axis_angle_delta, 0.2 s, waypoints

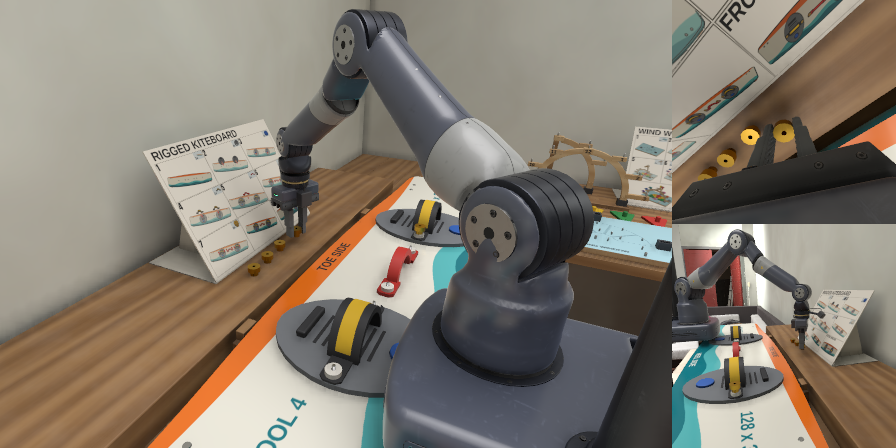R 550 -317 37, 0 0 -100, -39 -92 0, 27. Base. Camera 83 482 477, 37 -83 -42, -91 -42 3

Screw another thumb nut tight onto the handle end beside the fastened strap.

position: -4.2 -0.6 1.2; rotation: 0.00 0.00 1.00 15.5; gripper: 0.0
